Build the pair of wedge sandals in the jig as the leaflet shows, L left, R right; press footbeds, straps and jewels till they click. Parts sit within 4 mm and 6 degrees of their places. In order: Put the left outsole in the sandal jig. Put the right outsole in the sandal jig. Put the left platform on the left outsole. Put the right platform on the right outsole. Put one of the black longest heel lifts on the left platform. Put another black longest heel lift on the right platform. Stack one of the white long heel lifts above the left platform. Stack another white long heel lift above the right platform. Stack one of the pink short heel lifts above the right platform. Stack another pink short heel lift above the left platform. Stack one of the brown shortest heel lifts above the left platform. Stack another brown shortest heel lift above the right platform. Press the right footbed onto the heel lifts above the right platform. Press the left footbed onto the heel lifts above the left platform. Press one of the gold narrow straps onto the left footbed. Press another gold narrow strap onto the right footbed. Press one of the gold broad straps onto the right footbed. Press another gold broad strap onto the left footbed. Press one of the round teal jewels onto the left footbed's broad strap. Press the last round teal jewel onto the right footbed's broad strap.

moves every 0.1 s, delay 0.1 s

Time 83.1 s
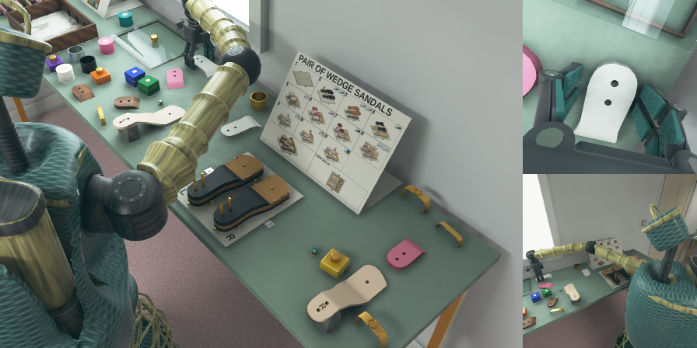C545 R441783686500600500574500567077e484716573

hold
hold
hold
hold
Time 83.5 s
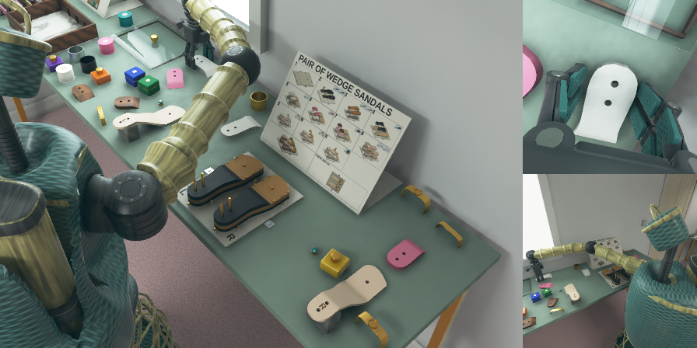C545 R441783686500600500574500567064e484716573

hold
R500499500501500500481
hold
hold
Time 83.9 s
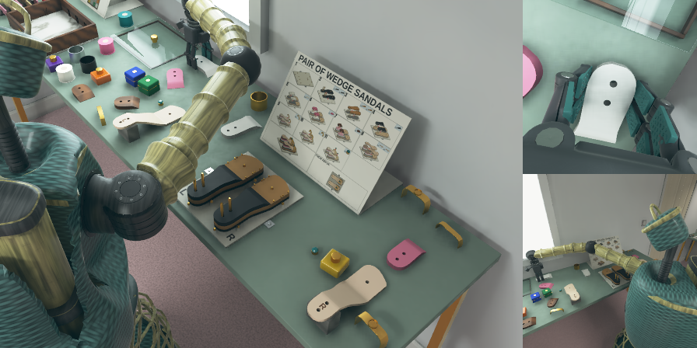C545 R441782686500600501574499567057e484715573

hold
hold
hold
R500492500
R499481499
